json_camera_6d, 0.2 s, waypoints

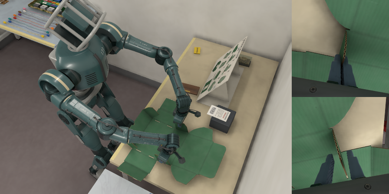R 87 315 1422, -16 54 82, -50 68 -54, 28. L 193 156 1558, 2 63 78, -49 68 -54, 2. Base. Camera 1361, -4 -64 -77
{"right": {"position": [0.087, 0.315, 1.422], "rotation": [0.851, 0.499, -0.160, -0.498, 0.676, -0.543], "gripper": 0.028}, "left": {"position": [0.193, 0.156, 1.558], "rotation": [0.872, 0.371, -0.319, -0.489, 0.682, -0.544], "gripper": 0.002}, "base": [0.000, 0.000, 0.000]}

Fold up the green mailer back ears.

{"right": {"position": [0.080, 0.308, 1.421], "rotation": [0.842, 0.526, -0.119, -0.498, 0.674, -0.545], "gripper": 0.028}, "left": {"position": [0.183, 0.150, 1.560], "rotation": [0.857, 0.256, -0.447, -0.489, 0.678, -0.549], "gripper": 0.000}, "base": [0.000, 0.000, 0.000]}
